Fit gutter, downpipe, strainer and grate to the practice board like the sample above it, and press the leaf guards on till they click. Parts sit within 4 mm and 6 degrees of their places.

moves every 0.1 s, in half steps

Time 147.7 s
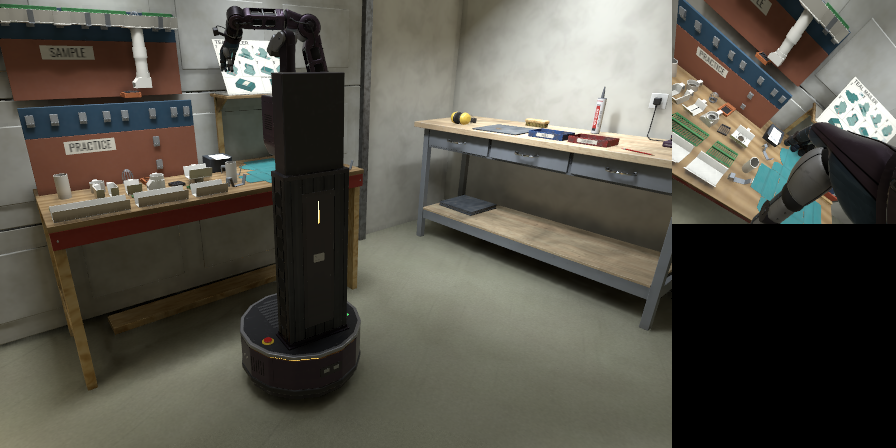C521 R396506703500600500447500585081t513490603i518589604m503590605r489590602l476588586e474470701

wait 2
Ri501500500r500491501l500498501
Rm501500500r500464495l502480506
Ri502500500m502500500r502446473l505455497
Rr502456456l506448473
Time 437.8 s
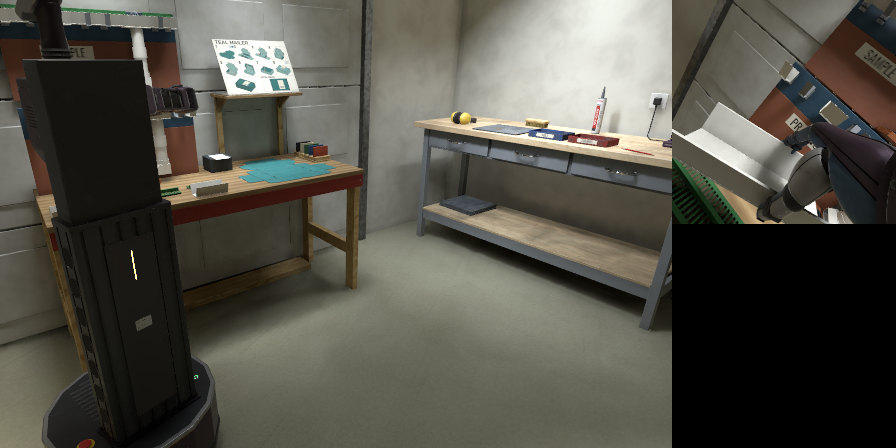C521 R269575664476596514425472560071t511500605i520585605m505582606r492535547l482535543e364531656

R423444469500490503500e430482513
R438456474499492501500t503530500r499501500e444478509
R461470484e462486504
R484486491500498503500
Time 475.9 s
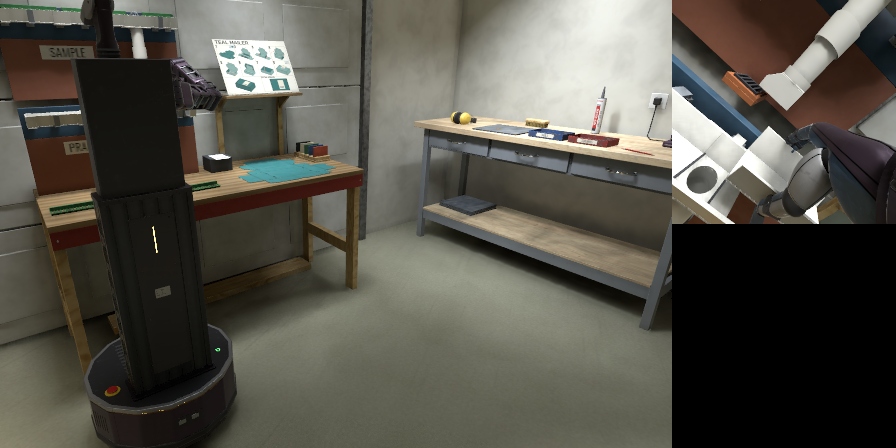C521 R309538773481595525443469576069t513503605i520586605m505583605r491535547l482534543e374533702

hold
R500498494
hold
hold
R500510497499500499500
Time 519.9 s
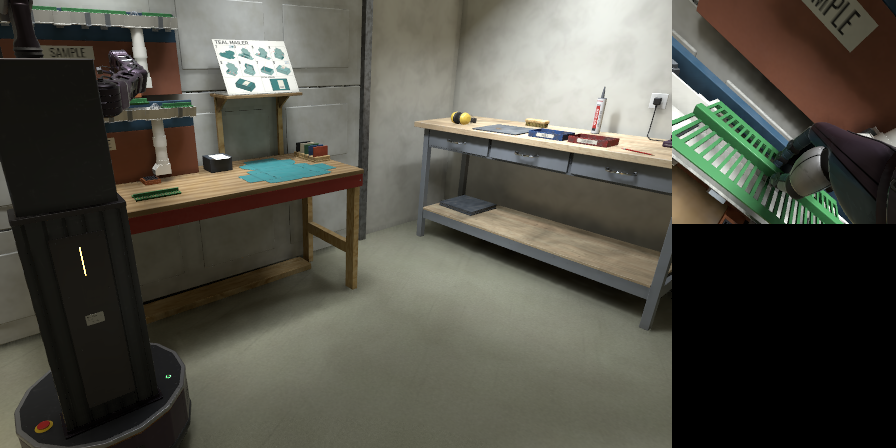C521 R265539739495600507440491579003t512530604i519546606m504546605r491536547l482535543e319514665

Rt501518493
hold
hold
hold
R500498494
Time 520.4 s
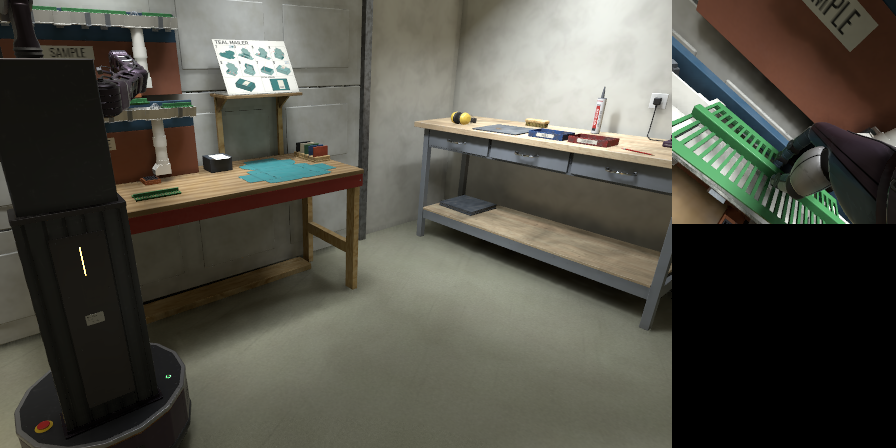C521 R265539739495600507440491580003t512530604i519546606m504546605r491536547l482535543e319514665

hold
hold
hold
R497506497501502501500
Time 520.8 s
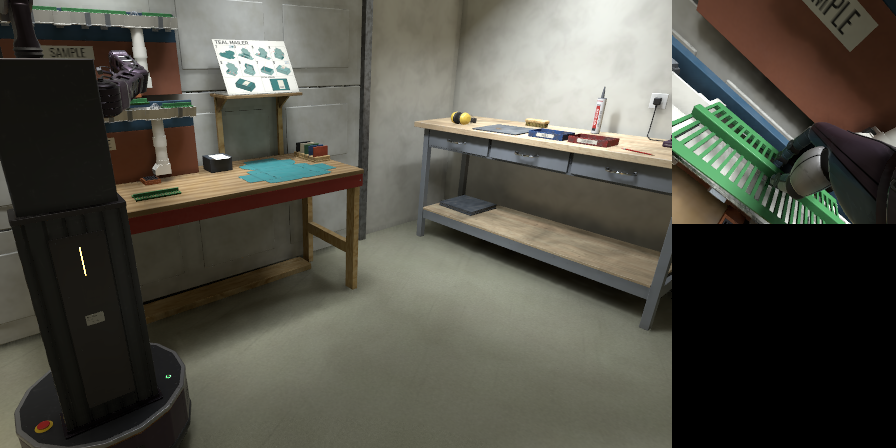C521 R265539738495600507440491580003t512530604i519546606m504546605r491536547l482535543e320514665

R494514500502502504500
R497518500500502503500
R499516499
R498514496
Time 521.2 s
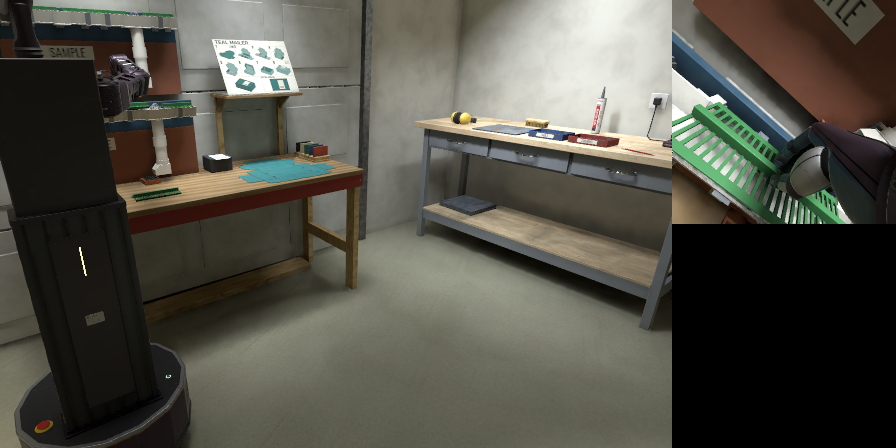C521 R265543739493600507441490580003t512530604i519546606m504546605r491536547l482535543e320516665

R498514496
hold
hold
R501498496
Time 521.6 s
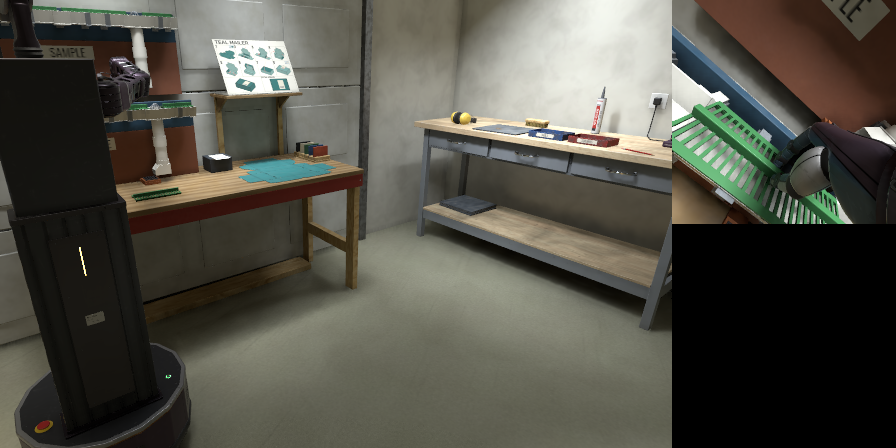C521 R264545739493600507441490580003t512530604i519546606m504546605r491536547l482535543e321518665

hold
hold
R500510497
R500520497
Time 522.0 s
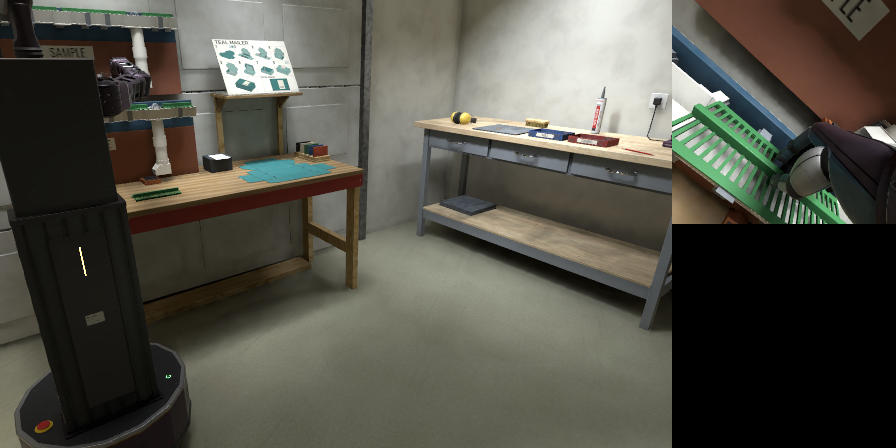C521 R265545739493599508441489580003t512531604i519546606m504546605r491536547l482535543e321518665

R500528497
R499534499
R499534499
R499534501
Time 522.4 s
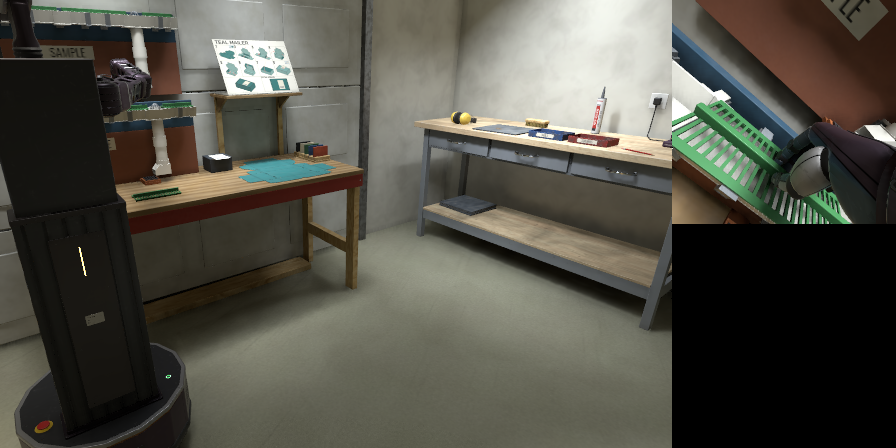C521 R265546738492599508442488580003t511533603i519547606m504548605r491536547l482535543e322519666

R499534501
R499532501
R497520503e503500497
R497508503
R499496501
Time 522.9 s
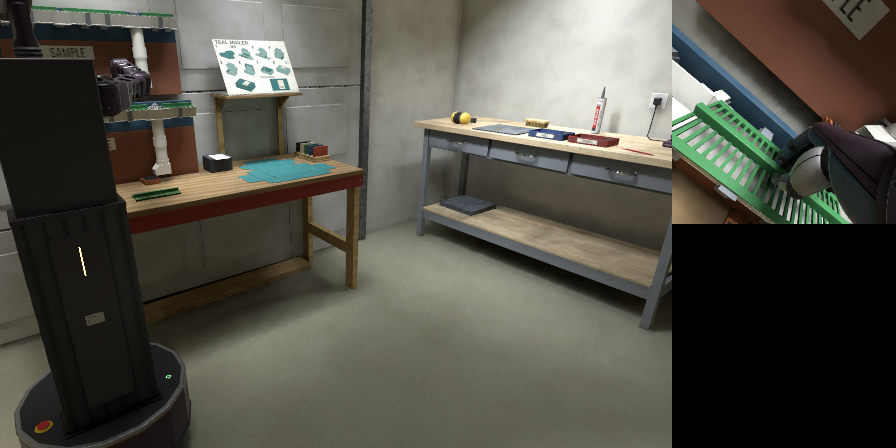C521 R265546738492599508441489580003t511532604i519547606m504548605r491536547l482535543e322518665

R499488499
R499488499
R500488497t503518493
hold
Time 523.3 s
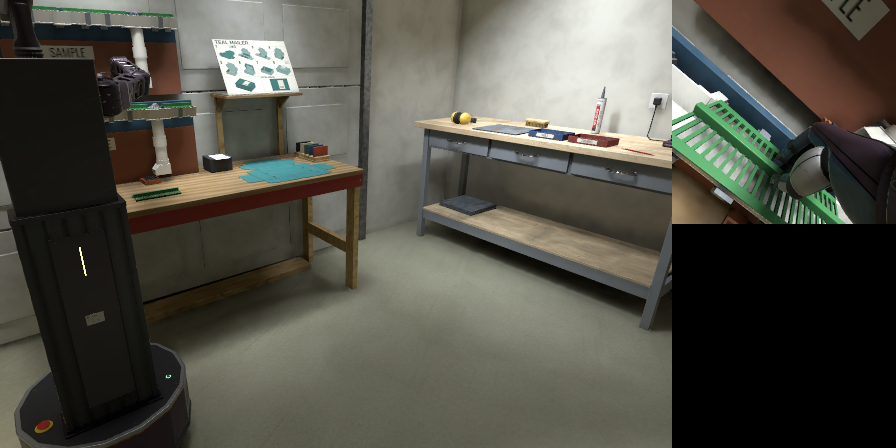C521 R265545739493600507441490580003t511531604i519546606m504547606r491536547l482535543e321517665

hold
hold
R500502494
R500506494
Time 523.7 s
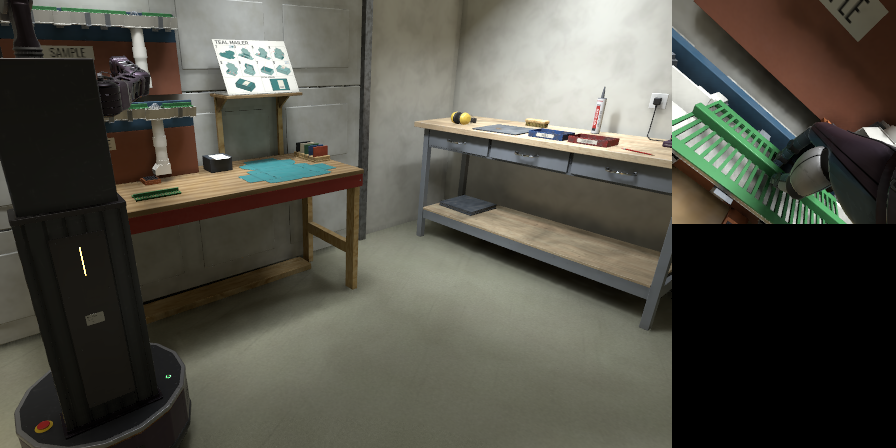C521 R265545739493600507441490580003t512531604i519546606m504547606r491536547l482535543e321517665

hold
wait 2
Rt501509497i500495498m500496498
R500496497t499500500i500499500m500499500
Rt500498500i500502500m500502500
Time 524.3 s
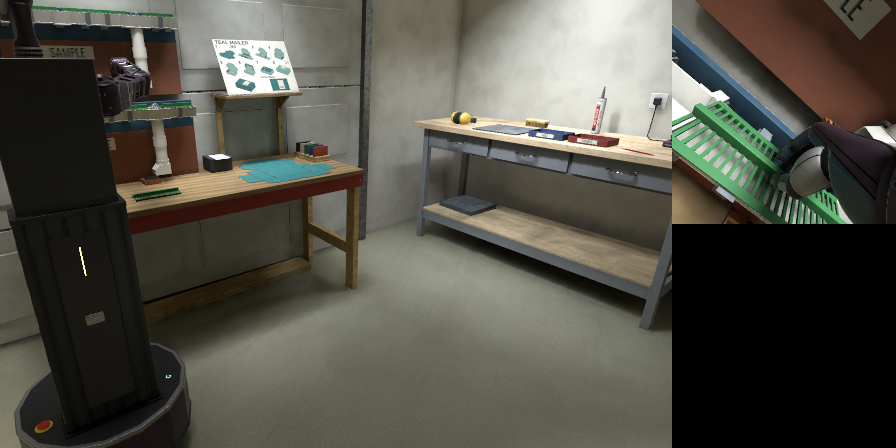C521 R265545739493600507441490580004t512530604i520547606m505547606r491536547l482535543e322517665

Rt500496500i499504500m500504500
Rt501490499i500513499m500511499r500500501l500500501
Rt501487500i500514499m500512500r501497503l500498504
Rt501491500i500510499r500498505l500499503
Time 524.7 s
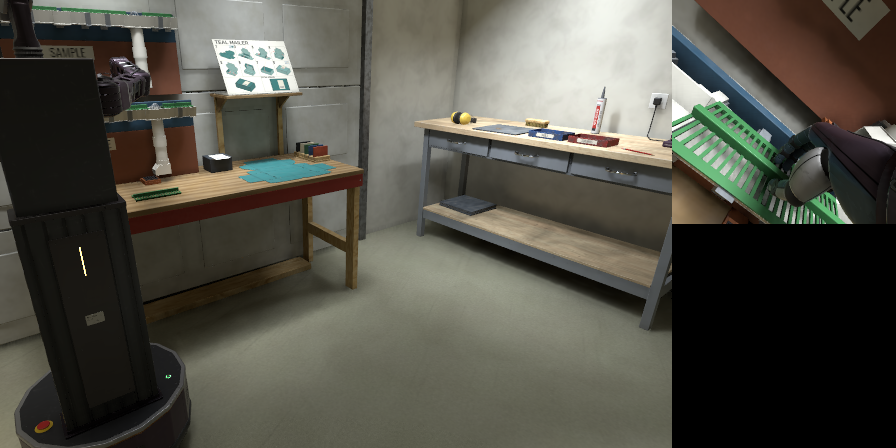C521 R265545739493600507441490580023t512522604i520557606m505557605r491535548l481534544e321517665

Rt500496500i500504500m501504500r500499503l501499505
R501496493r500500502
R512478484r500501503l501499503
R527464470l500499502
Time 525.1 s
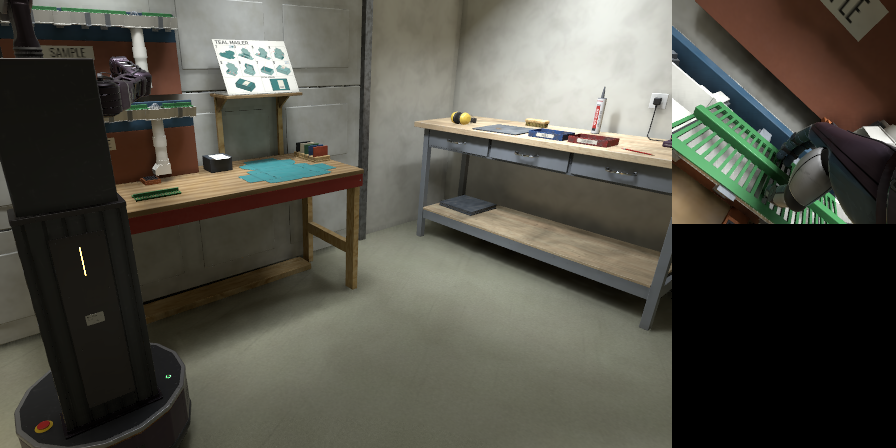C521 R265544738493600507441490580031t512518604i520561606m505561605r492534552l482533548e324517665

R548476446i500499500r500501503l500500501
R565500427r500500502l500500501
R573524421e625520480
R571540424e613518472
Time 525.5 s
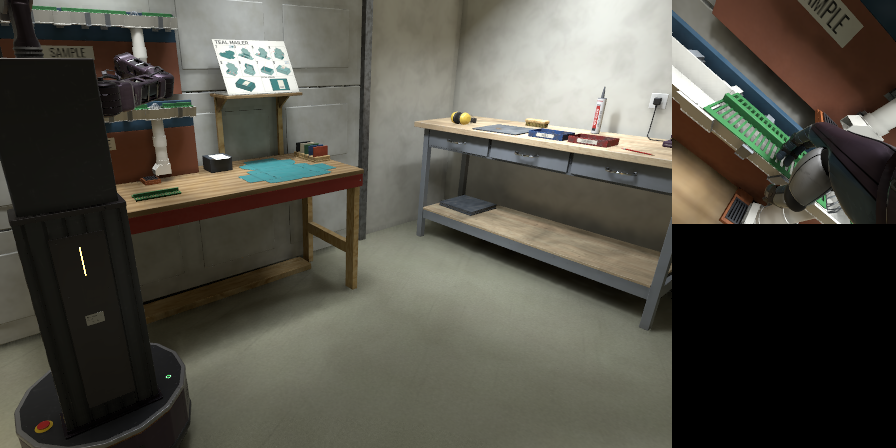C521 R278543725493599508442489580031t512517604i519560606m506561605r492534555l482533550e346519664

R563560433499498499500
R558576444
R551588455
R546596461497498500500
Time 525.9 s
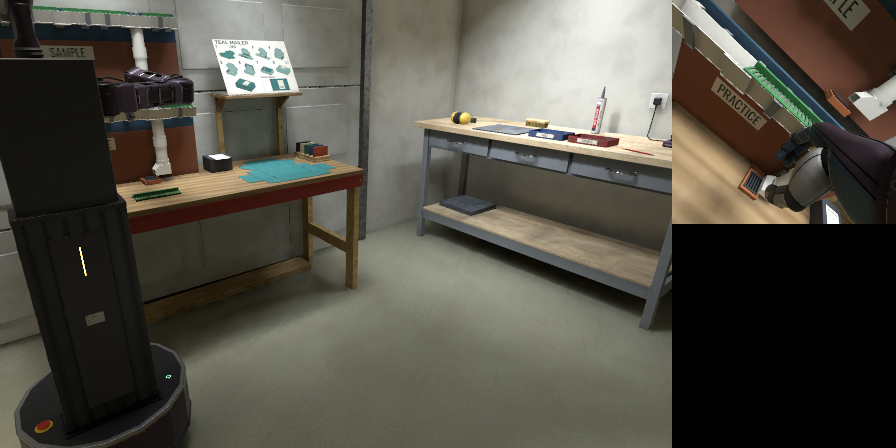C521 R290558714494599508441489580031t512517604i519560606m506561605r492534555l482533550e364524657

R542600465
R538600469
R537602474
R535604475
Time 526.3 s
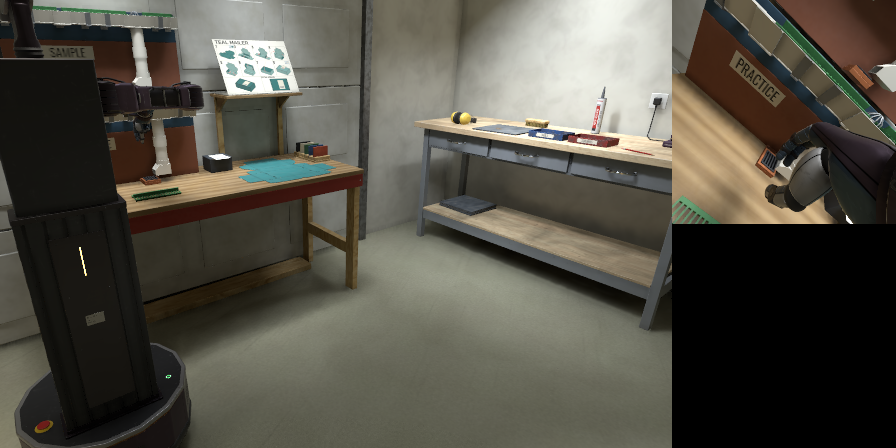C521 R299579708494600507440490580031t512517604i519560606m506561605r492534555l482533550e373529651

R534602477
R535604475500498497500
R533602475
R530600478
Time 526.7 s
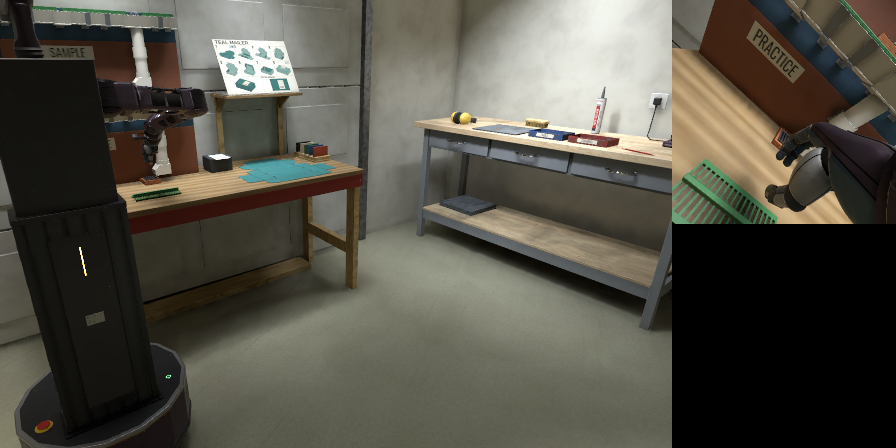C521 R307601703495600507440491579031t512517604i519560606m506561605r492534555l482533550e376534649

R526596483e493520502
R518584486
R511564491
R504542496
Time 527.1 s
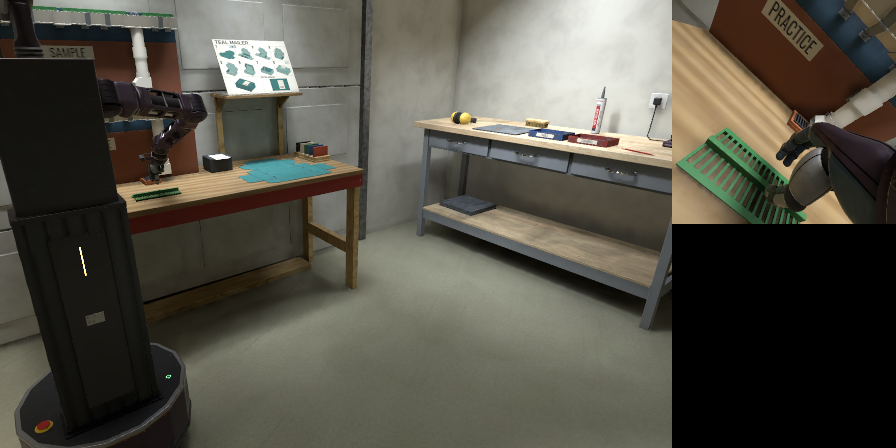C521 R311619700494600507439491579031t512517604i519560606m506561605r492534555l482533550e374539649

R500522500
R499510499
hold
R499500499
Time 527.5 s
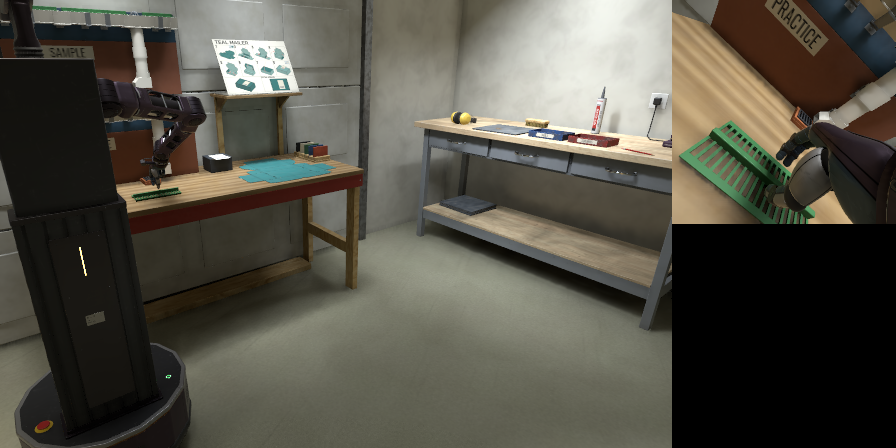C521 R311623701495600507440491579031t512517604i519560606m506561605r492534555l482533550e373541650

hold
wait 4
R499498501
hold
R499500499
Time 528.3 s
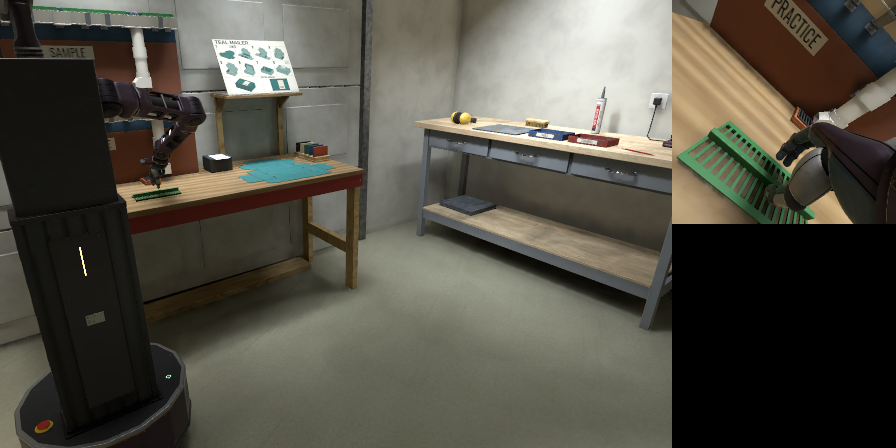C521 R311622701495600507440491579031t512517604i519560606m506561605r492534555l482533550e373541650

hold
hold
R497508497t500504501i500494500m500495500
R493518496
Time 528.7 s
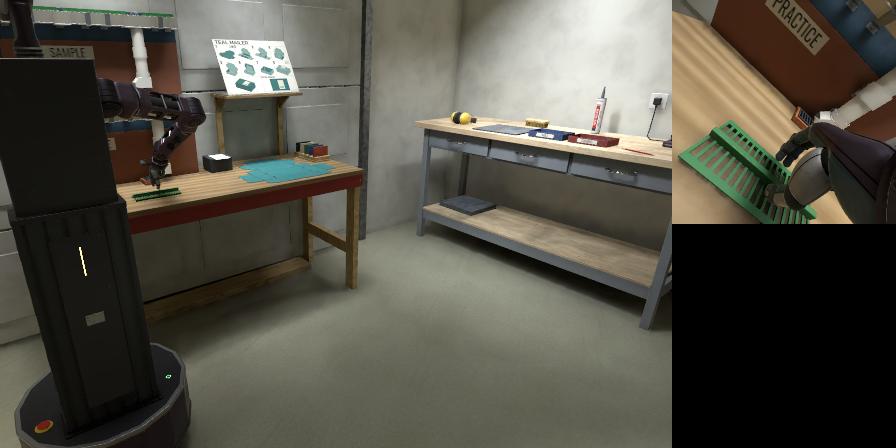C521 R311624701495600507440491579027t512519605i520558606m506558605r492534555l482533550e372541650

R494526498t500504500i500494500m500495500
R496526499t500506500i500494500m500495500
R499520499t500506500i500494500m500495500
R499514499i500494500m500495500
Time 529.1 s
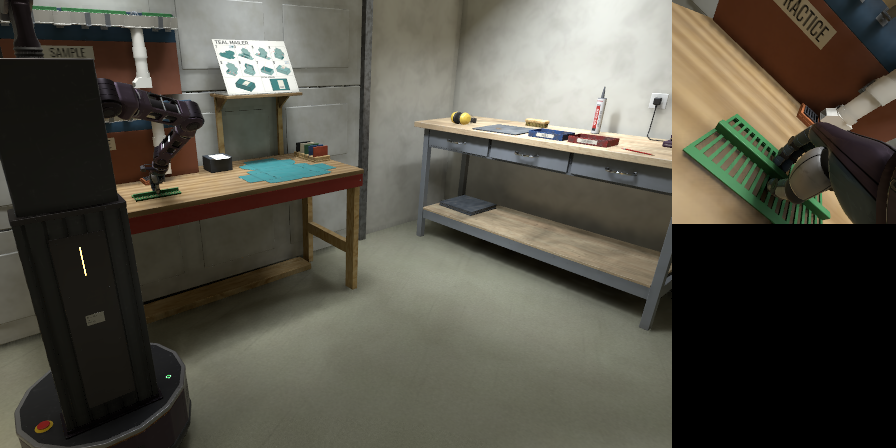C521 R310628701495600507440491579015t512524605i520551606m505553605r492534555l482533550e370545650

Rt500505500i500494500m500494500
Rt500506500i500493500m500494500
Rt500506500i500497500m500494500
Rt500501500i500500499m500494500
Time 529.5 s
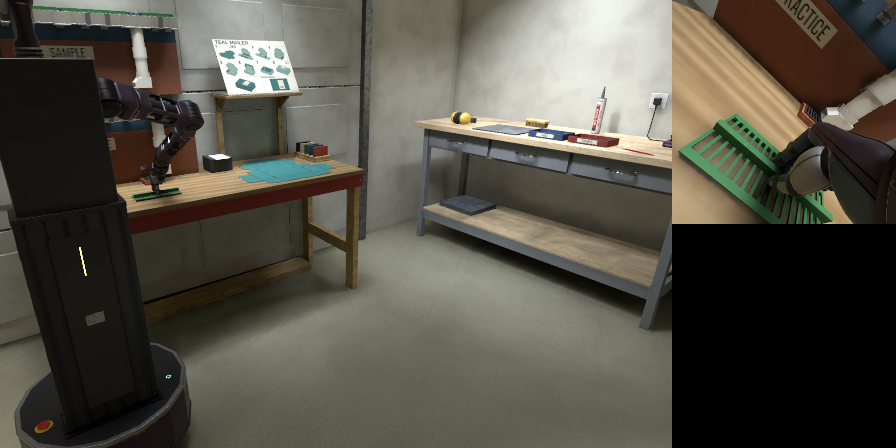C521 R310629701495600507440491579005t512529606i520546607m506547606r492534555l482533550e370545650

Rt501506498i499494498m500497499
Rt502514495i499492497m499496497r500500498l500500498
Rt502522491i498491496m499494495l501500498
Rt502522491r500500498
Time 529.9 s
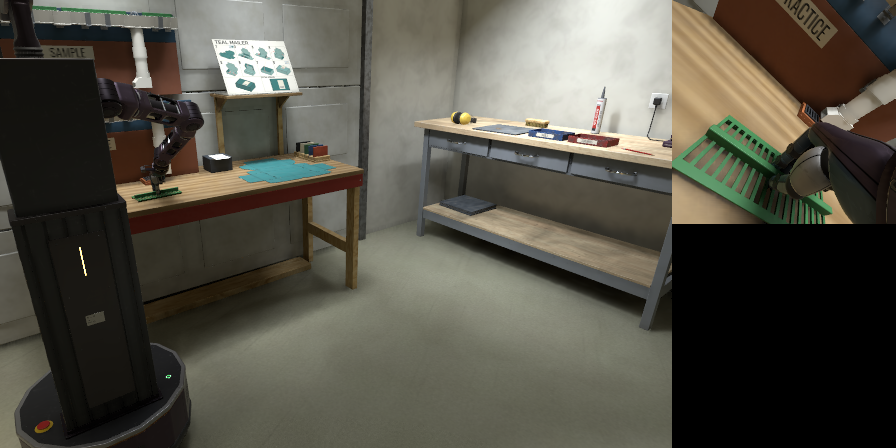C521 R310629701495600507440491579003t511529605i520543606m505546605r492534553l482533548e370545650

R499496499m499493496r500500498l501501498
R499480499t504520493r500500498
R497458497m499492496r500500498l500500498
R490432496
